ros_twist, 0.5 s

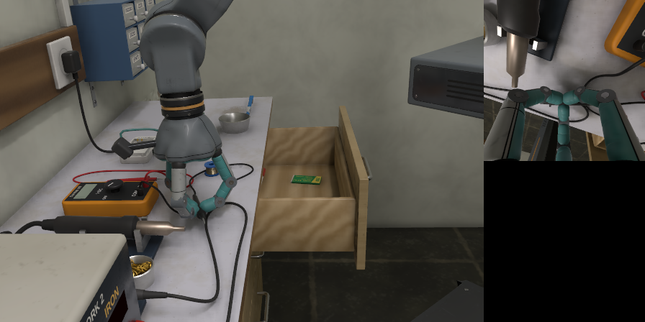R 276 570 204, -9 4 -100, 58 -81 -8, 4, tips 0 -10 131, 6 2 131, -12 6 131. Camera -267 898 552, 73 -56 -39, -63 -77 -7

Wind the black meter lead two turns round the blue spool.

twist: {linear: {x: -0.052, y: -0.034, z: 0.002}, angular: {x: -0.01, y: 0.00, z: 0.66}}
gripper: {position: 0.000}
thumb: {thumb_x: 0.000, thumb_y: 0.000, thumb_z: 0.000}
index: {index_x: 0.000, index_y: 0.000, index_z: 0.000}
middle: {middle_x: 0.000, middle_y: 0.000, middle_z: 0.000}
